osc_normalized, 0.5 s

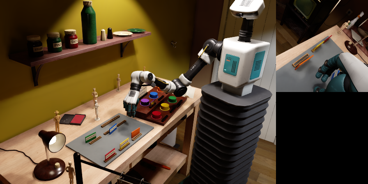R 538 -273 981, 5 5 -100, 82 57 7, 17, tips 15 31 125, 24 62 126, 6 63 125, -10 40 66, -21 39 60. Base. Camera 1219 734 1684, -52 -74 -42, -82 57 2

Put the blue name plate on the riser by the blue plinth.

[0.176, 0.074, -0.016, 0.002, 0.001, -0.310, 0.66, 0.000, 0.000, 0.000, 0.000, 0.000, 0.000, 0.000, 0.000, 0.000, 0.000, 0.000, 0.000, 0.000, 0.000, 0.000, 0.000, 0.000, 0.000]
